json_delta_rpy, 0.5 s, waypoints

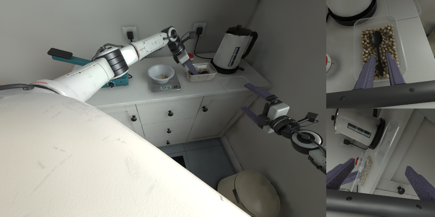R 678 -54 43, 69 67 -26, 0 -36 -93, 128. L 731 247 43, 44 -45 -78, -71 -70 0, 27. Camera 131 44 458, 50 36 -79, 58 -81 0

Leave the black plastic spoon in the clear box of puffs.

{"right": {"position": {"x": 0.6, "y": -0.5, "z": -0.1}}, "left": {"position": {"x": -5.8, "y": 8.1, "z": 40.0}}}
